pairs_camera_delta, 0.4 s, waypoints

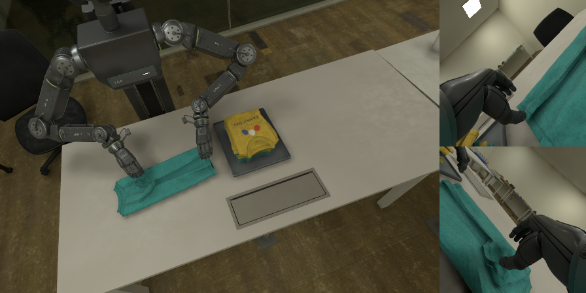R -337 100 1063, 33 74 59, 60 32 -74, 41, tips 13 12 105, 18 66 105, 4 66 105, -10 66 102, -23 68 92. L -71 32 1093, 14 87 47, -3 -48 88, 41, tips 13 -12 104, 18 -66 105, 3 -66 105, -11 -66 102, -23 -68 92. Base. Camera 997, -10 -54 -83

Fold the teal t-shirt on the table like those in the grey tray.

R: position x=+104 y=-3 z=-23 rotation rx=+4.7 ry=-22.5 rz=-18.2 grip=+1 thumb thumb_x=+0 thumb_y=+0 thumb_z=+0 index index_x=+0 index_y=+0 index_z=+0 middle middle_x=+0 middle_y=+0 middle_z=+0 ring ring_x=+0 ring_y=+0 ring_z=+0 little little_x=+0 little_y=+0 little_z=+1 | L: position x=-7 y=-25 z=-4 rotation rx=+13.3 ry=+14.0 rz=+18.7 grip=+1 thumb thumb_x=+0 thumb_y=+0 thumb_z=+0 index index_x=+0 index_y=-1 index_z=+0 middle middle_x=+0 middle_y=+0 middle_z=+0 ring ring_x=+0 ring_y=+1 ring_z=+0 little little_x=+0 little_y=+0 little_z=+0 | base forward=+0 left=+0 turn_left=+0.0
